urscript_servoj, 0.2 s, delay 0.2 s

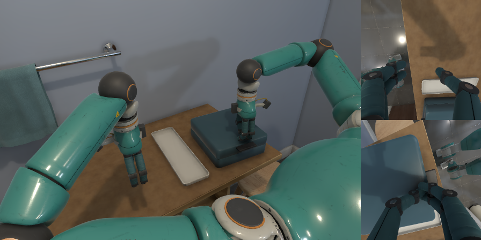R joints 141 67 -80 125 115 -87 -70, 392 -97 99, -3 1 -100, -92 39 3, 0, tips 0 1 143, 12 3 144, -12 2 144. L joints 122 102 -53 124 -63 104 46, 400 298 170, 8 -2 -100, 98 -19 9, 60, tips 0 39 146, 12 -37 147, -12 -38 147. Torso joints 265. Camera -40 427 593, 71 -45 -54, -56 -83 -5
servoj([2.4617, 1.1711, -1.4032, 2.1738, 2.0075, -1.5206, -1.2131]) # right
rq_move(255) # right
set_thumb([0.000, 0.001, 0.143]) # right
set_index([0.012, 0.003, 0.144]) # right
set_middle([-0.012, 0.002, 0.144]) # right
servoj([2.1369, 1.7887, -0.9206, 2.1728, -1.0927, 1.8112, 0.8057]) # left
rq_move(134) # left
set_thumb([0.000, 0.039, 0.146]) # left
set_index([0.012, -0.037, 0.147]) # left
set_middle([-0.012, -0.038, 0.147]) # left
set_torso([0.265])

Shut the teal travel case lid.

servoj([2.4584, 1.1687, -1.4426, 2.1821, 1.9845, -1.4928, -1.2153]) # right
set_thumb([0.000, 0.020, 0.130]) # right
set_index([0.012, -0.012, 0.137]) # right
set_middle([-0.012, -0.016, 0.136]) # right
servoj([2.1363, 1.7837, -0.9218, 2.1674, -1.0953, 1.8129, 0.8048]) # left
set_index([0.012, -0.038, 0.147]) # left
